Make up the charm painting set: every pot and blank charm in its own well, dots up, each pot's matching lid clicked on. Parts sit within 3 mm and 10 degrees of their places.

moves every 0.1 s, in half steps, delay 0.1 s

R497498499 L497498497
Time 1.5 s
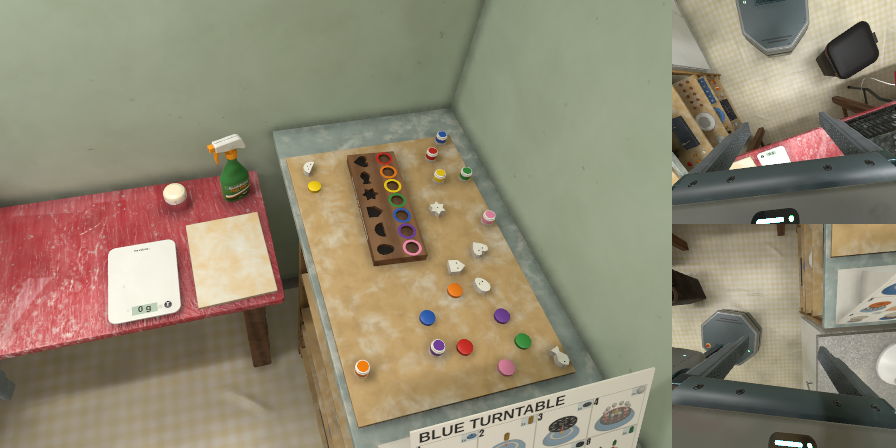C554 R499697252500600500600500503128e514659174 L374699310500600500400500497128e320651246

R497494499 L497496497
R497488499e501490504 L497488497e503492503
R499476496e501478502 L499476498e503480503
R499462496e501464502 L499462498e503466503
R499450496e501454502 L499452496e503456503
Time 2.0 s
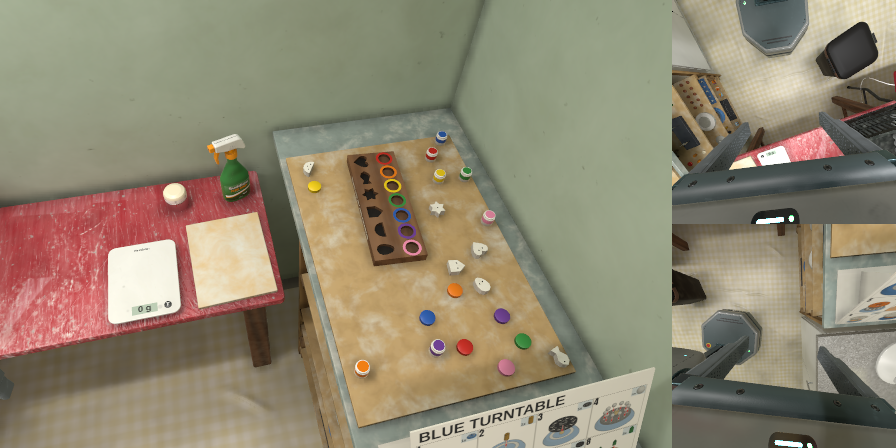C554 R499695252500600500600500503128e514656174 L374697310500600500400500497128e320648246

R497440497e498446505 L497440497e505450502
R497432499e496440506 L497434497e508448504
R497432499e496440506 L497432499e508448504
R497436499e498442505 L497438499e506448504
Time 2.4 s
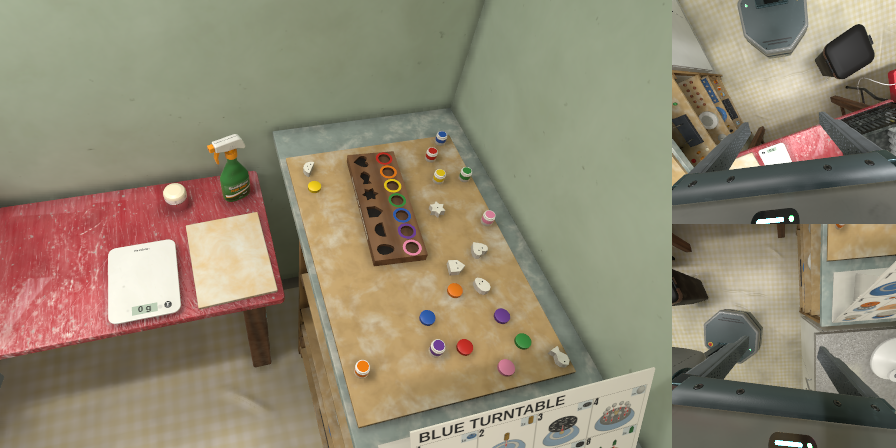C554 R499684252500600500600500503128e513646174 L374686309500600500400500497128e321640246

R497442497e501444504 L497442499e503448503
R497444497e501446502 L499444496e503448503
R497446497e501448502 L499446496e503448503
R499444496e501446504 L499446496e503450503
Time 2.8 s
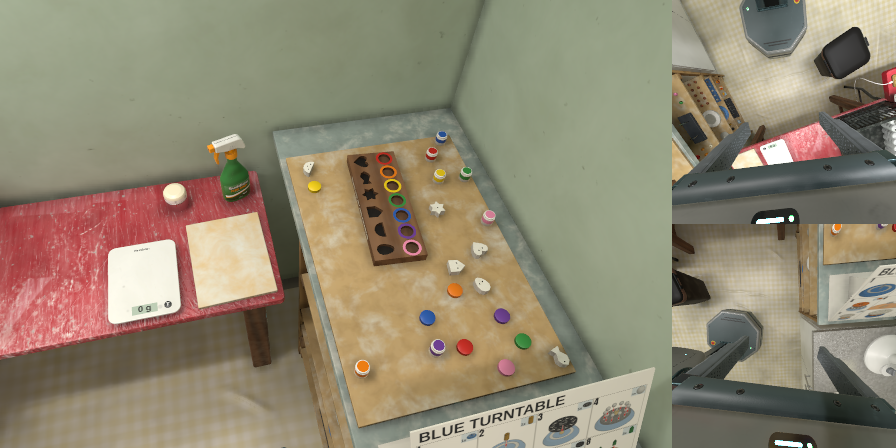C554 R499676252500600500600500503128e513637174 L374678310500600500400500497128e321630246

R499446496e501448504 L497446497e503448503
R499444496e501446504 L497444499e503448503
R497444497e501446504 L497444499e503448503
R497442499e499444504 L497442499e503448503
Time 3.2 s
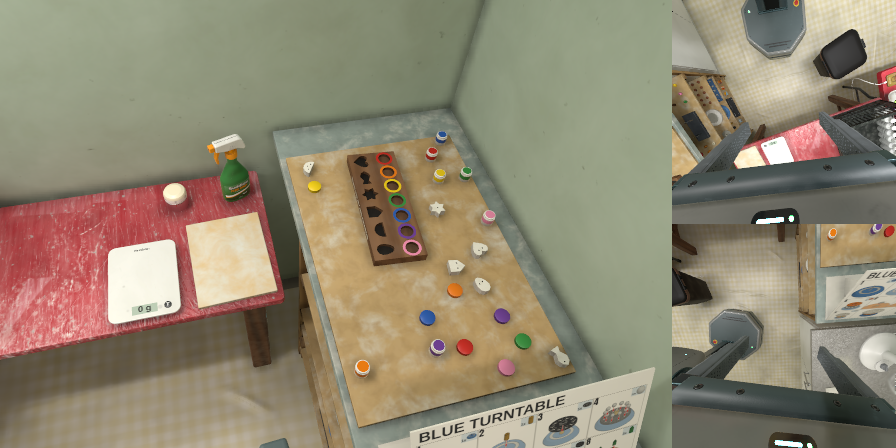C554 R499667252500600500600500503128e513628174 L374669310500600500400500497128e321621246

R497442499e499444504 L497444497e503448503
R497444499e499446504 L497446497e503448503
R497444497e501446504 L497444497e503448503
R497444497e501446504 L499444496e503448503
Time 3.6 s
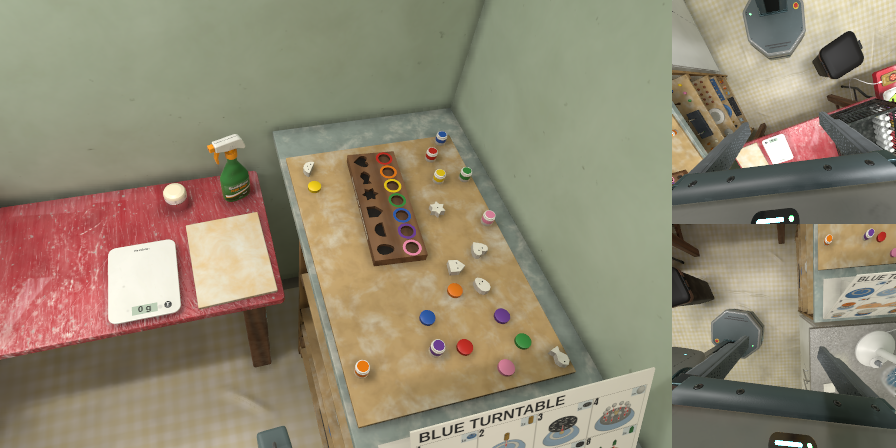C554 R499656252500600500600500503128e513619174 L374658310500600500400500497128e321612246

R497442497e501446504 L499442496e503448503
R497442497e501446504 L497444497e503448503
R497444497e501446504 L497446497e503448503
R499452496e503448503 L497452497e501448504
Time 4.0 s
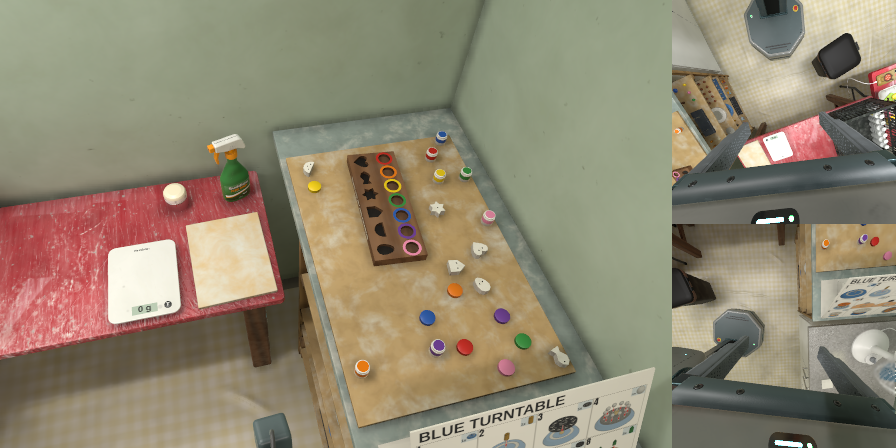C554 R499648252500600500600500503128e513610174 L374650309500600500400500497128e321603246

R499462496e505456502 L497462497e499454504
R499476498e505472502 L497476499e499470504
hold
R497494499
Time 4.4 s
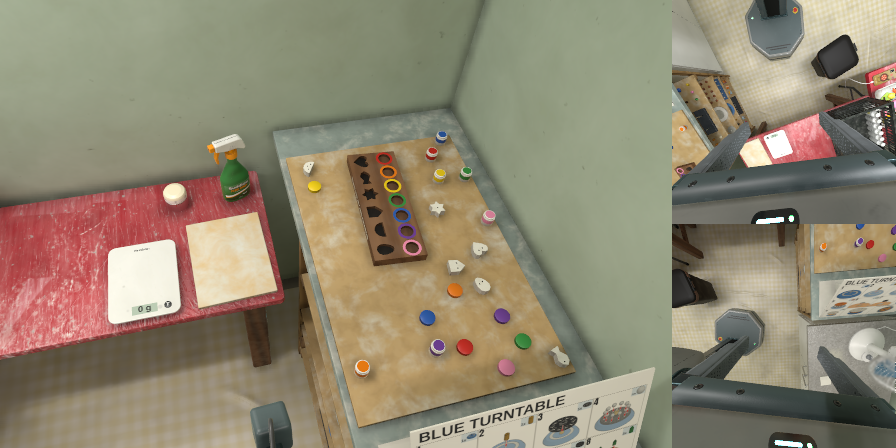C554 R499643252500600500600500503128e514604174 L374645310500600500400500497128e320596246

hold
hold
hold
hold
B502501497
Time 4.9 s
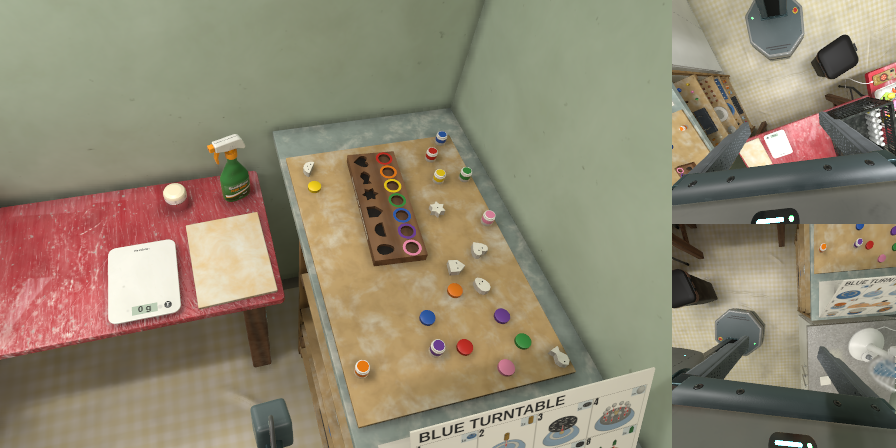C554 R499642252500600500600500503128e514604174 L374644310500600500400500497128e320596246

B506502493
B512503487
B518504481
B523505474
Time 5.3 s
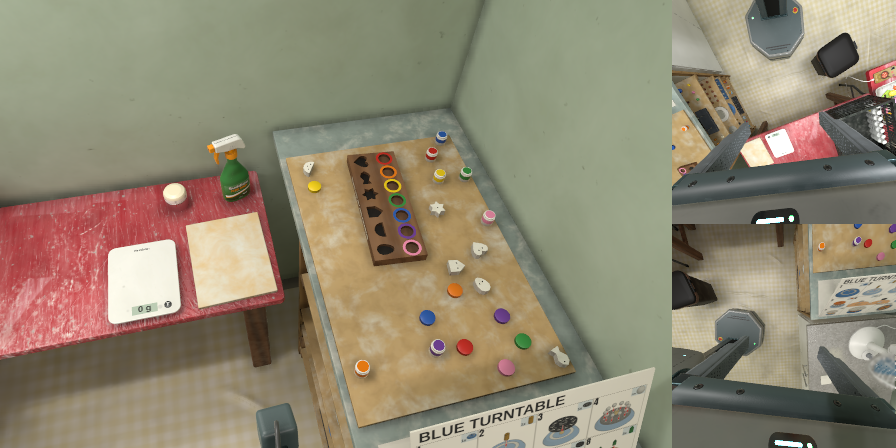C554 R501642252500600500600500500128e513604174 L378644314500600500400500500128e322597253

B528506469
B532507464
L498496494 B537508459
B541508454
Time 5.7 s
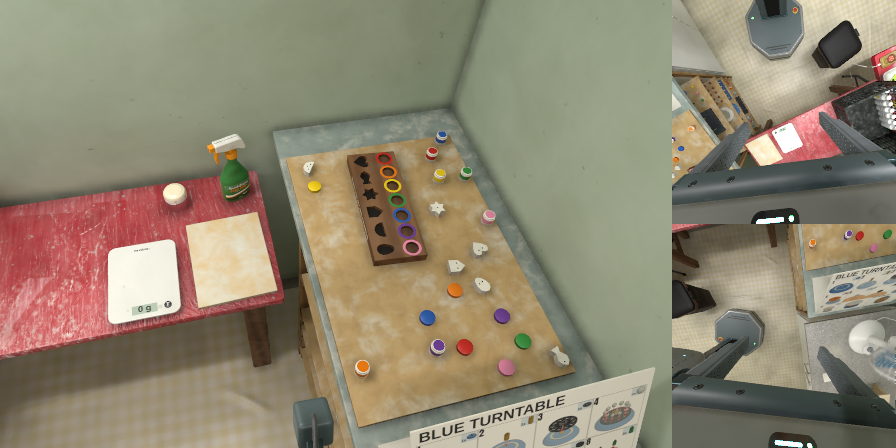C554 R506642253500600500600500491128e510604173 L389644325500600500400500509128e328596272

B545509449
B549510445
B553510441
B556510438
